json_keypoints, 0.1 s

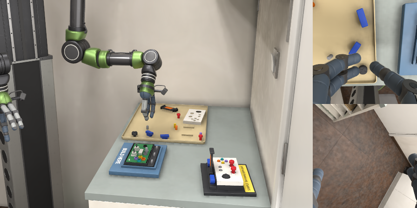R 310 -221 1003, 58 0 -82, 82 0 58, 126, tips 0 -75 146, 12 74 147, -12 74 147. L 347 342 940, -2 4 -100, 53 -84 -4, 14, tips 0 16 145, 12 -15 146, -12 -15 146. Base. Camera 1600 -653 1534, -73 61 -32, 64 77 0
{"right": {"points": [240.2, -220.7, 1101.1, 250.0, -221.0, 961.0, 369.2, -221.3, 1045.4], "thumb": [0.0, -74.9, 145.6], "index": [11.5, 73.7, 146.7], "middle": [-11.5, 73.7, 146.7]}, "left": {"points": [349.8, 337.7, 1059.9, 356.2, 327.9, 939.3, 338.1, 356.5, 940.7], "thumb": [0.0, 16.1, 145.0], "index": [11.5, -14.5, 146.4], "middle": [-11.5, -15.1, 146.3]}, "base": [0.0, 0.0, 0.000]}

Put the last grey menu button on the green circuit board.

{"right": {"points": [240.2, -220.5, 1101.2, 249.9, -220.9, 961.0, 369.2, -221.2, 1045.5], "index": [11.5, 73.6, 146.8], "middle": [-11.5, 73.6, 146.8]}, "left": {"points": [299.1, 377.4, 1041.5, 303.9, 367.9, 920.8, 288.0, 397.7, 922.6], "thumb": [0.0, 16.2, 145.0], "index": [11.5, -14.1, 146.3], "middle": [-11.5, -14.4, 146.2]}}
